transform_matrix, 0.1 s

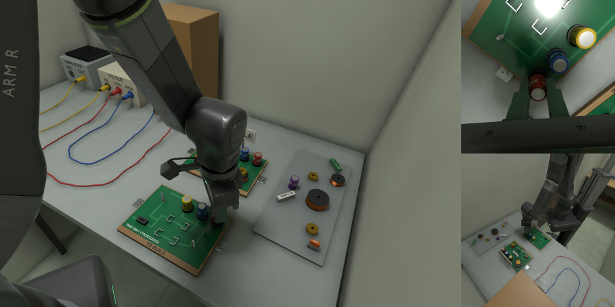R 401 113 854, 0 0 -100, 20 98 0, 20. Base. Camera 243 -175 1310, 40 64 -66, 87 -50 5
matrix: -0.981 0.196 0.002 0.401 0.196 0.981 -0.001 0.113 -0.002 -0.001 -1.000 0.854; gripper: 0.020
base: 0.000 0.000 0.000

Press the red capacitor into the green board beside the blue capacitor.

matrix: -0.981 0.196 0.002 0.400 0.196 0.981 -0.002 0.113 -0.002 -0.001 -1.000 0.847; gripper: 0.000
